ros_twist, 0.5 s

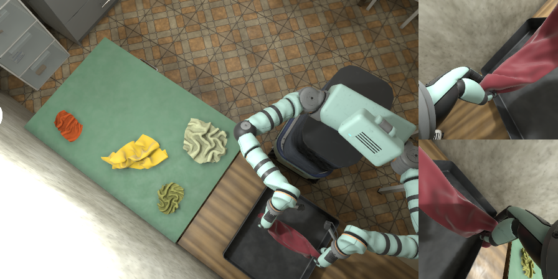R 676 -118 126, 0 0 -100, 100 0 0, 0, tips 13 33 104, 14 46 105, 3 43 105. L 676 111 125, 0 0 -100, -100 0 0, 0, tips 16 -36 103, 19 -47 106, 5 -40 103. Base. Camera 755 -311 1245, -20 -15 -97, -55 83 -1

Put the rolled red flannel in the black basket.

right_twist: {linear: {x: 0.077, y: -0.007, z: -0.025}, angular: {x: 0.00, y: 0.00, z: -0.02}}
right_gripper: {position: 0.000}
right_thumb: {thumb_x: 0.000, thumb_y: 0.000, thumb_z: 0.000}
right_index: {index_x: 0.000, index_y: 0.000, index_z: 0.000}
right_middle: {middle_x: 0.000, middle_y: 0.000, middle_z: 0.000}
left_twist: {linear: {x: 0.080, y: -0.008, z: -0.024}, angular: {x: 0.01, y: 0.00, z: -0.02}}
left_gripper: {position: 0.000}
left_thumb: {thumb_x: 0.000, thumb_y: 0.000, thumb_z: 0.000}
left_index: {index_x: 0.000, index_y: 0.000, index_z: 0.000}
left_middle: {middle_x: 0.000, middle_y: 0.000, middle_z: 0.000}
cmd_vel: {linear: {x: 0.000, y: 0.000}, angular: {z: 0.000}}
